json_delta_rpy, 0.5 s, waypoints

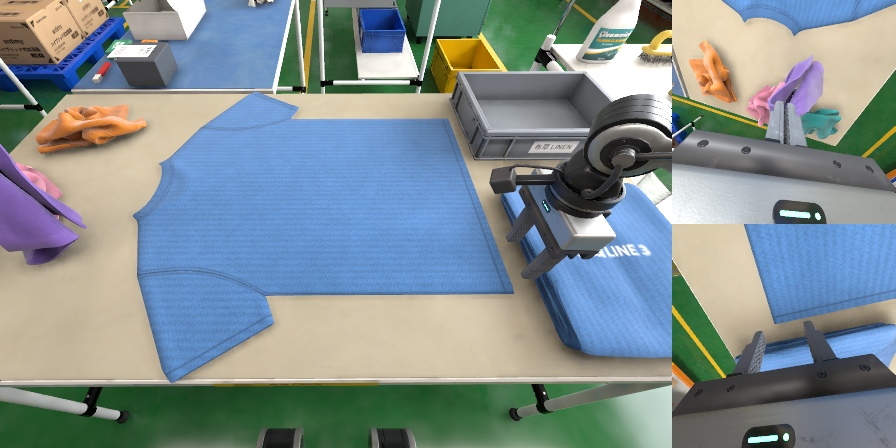R 358 -279 92, 0 0 -100, 100 0 0, 54. L 450 481 274, 21 10 -97, -98 1 -21, 4. Base. Head 0 53. Camera 114 0 484, 60 0 -80, 0 -100 0

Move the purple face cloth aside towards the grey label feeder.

{"right": {"position": {"x": 0.1, "y": 0.0, "z": -0.3}}, "left": {"position": {"x": 137.3, "y": 2.3, "z": -140.8}, "rotation": {"roll": 6.8, "pitch": -16.3, "yaw": -1.1}, "grip": 0.01}, "base": {"forward": -0.1, "left": 0.0, "turn_left": 0.0}}
